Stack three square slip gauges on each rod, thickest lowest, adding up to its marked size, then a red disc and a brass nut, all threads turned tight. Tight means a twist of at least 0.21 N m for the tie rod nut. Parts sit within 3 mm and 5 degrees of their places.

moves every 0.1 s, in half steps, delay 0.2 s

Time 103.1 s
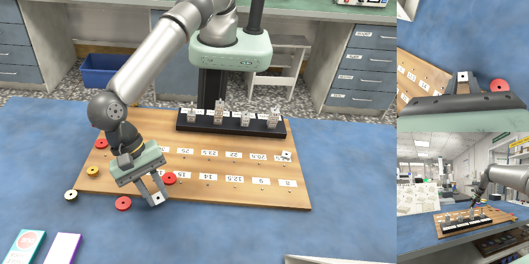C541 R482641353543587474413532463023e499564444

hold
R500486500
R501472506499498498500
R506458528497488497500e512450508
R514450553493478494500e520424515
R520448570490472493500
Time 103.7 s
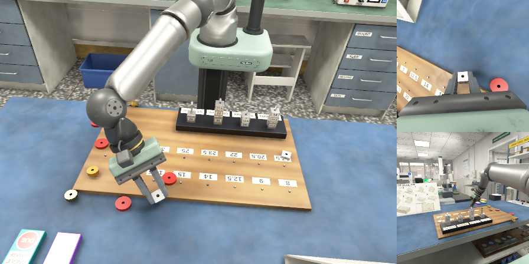C541 R482638353543586474413532462023e499562444

R522454575490466491500
R521460574490464491500
R521464572487466490500
R520464570484468489500
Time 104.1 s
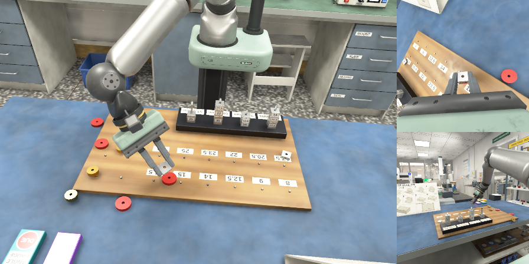C541 R486627367552582478424532443023e503544449

R518466566484468489500
R517466564484468489500
R517466564484468488500
R516466567482468488500e494464527
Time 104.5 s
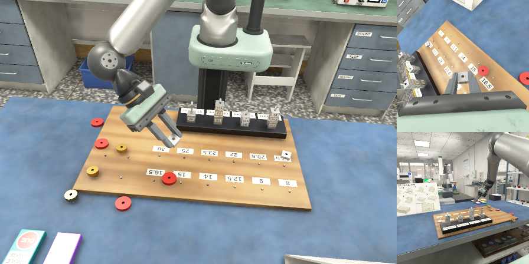C541 R490620382563576483443529423023e502532456

R518466566479470487500e497464528
R520464570479472487500
R519464573481472486500
R518464577481472486500
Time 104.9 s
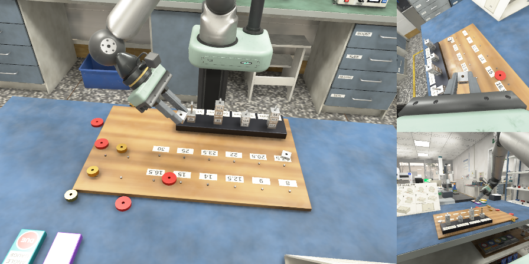C541 R495612397572568488465521409023e500523462

R518466577479476487500
R516476567483482490500
R514492553488486492500
R507506530
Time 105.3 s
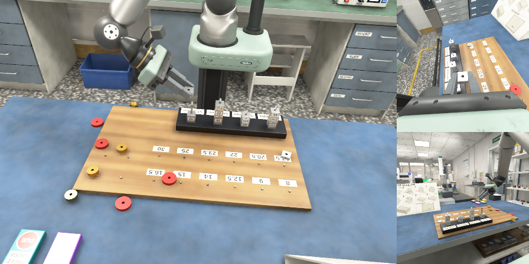C541 R499604414580559493485508401023e499514471

R500514511499496498500
R501512502
hold
hold
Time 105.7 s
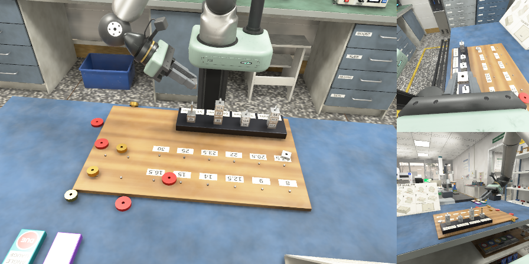C541 R501605421583556495492503400023e498512474

hold
hold
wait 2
R499516498499500498500
R501532497
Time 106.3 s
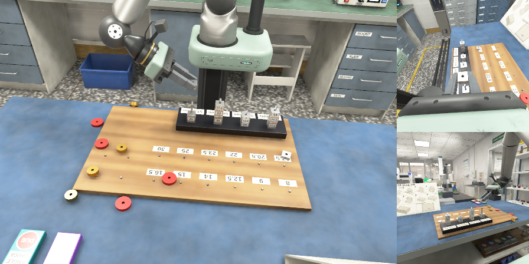C541 R501605421583556495493503400023e498512473

R501538497
R500534500
R500526500
R500518500
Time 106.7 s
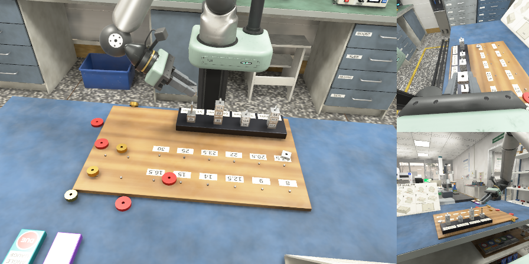C541 R501611421583555495493503400023e497515471

R500516500
R500516500
R500514500
R497516499
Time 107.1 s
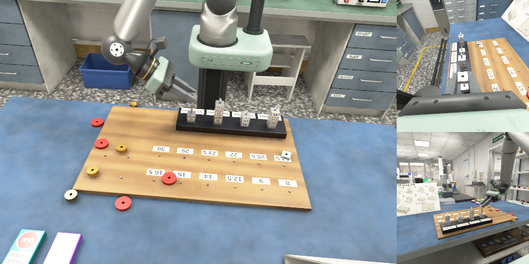C541 R501616421583555495493503400023e495518468

R499528498
R499538498
R499538498497500503500
R500532500496502506500
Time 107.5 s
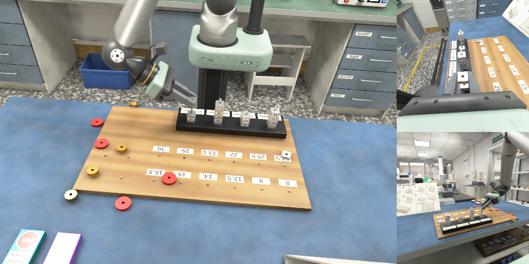C541 R501620421584555495493503400023e494520467

R500518500
R500506500498500501500
hold
hold
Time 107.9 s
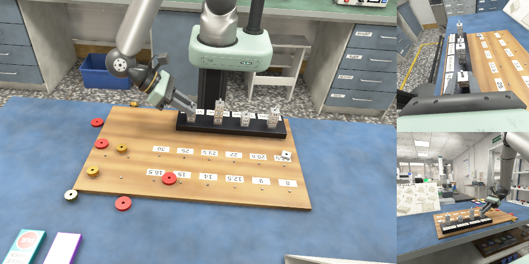C541 R501627421582557494492501400023e493523465

R500500500500500500515
hold
hold
hold
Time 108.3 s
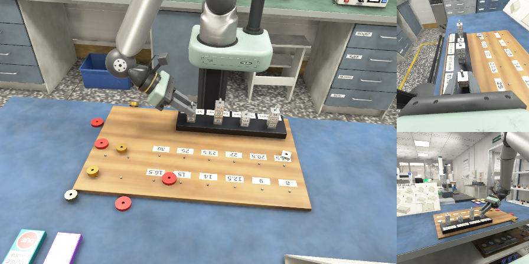C541 R501627421582557494492500400027e493523465

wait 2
R491494500
R485486500
R485472500497498503500
R489456500493494510500
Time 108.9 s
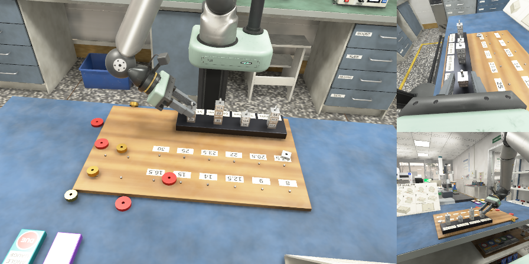C541 R500626421582557494492500400038e493523465

R497434497486488517500e536450532
R505418491481484521500
R529428481480480524500
R553452472481478526500
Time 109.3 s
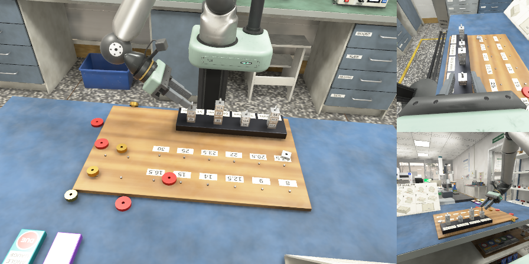C541 R498616420578562494497494400038e497516470

R576484465480474529500
R586508462477470532500
R589522463477468532500
R589524463479466533500
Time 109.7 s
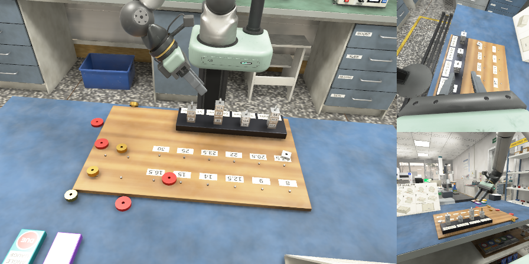C541 R509606415565576496517480404038e509506478

R587524464482464534500
R587522464484464533500
R587524464486462532500
R589526463488462533500
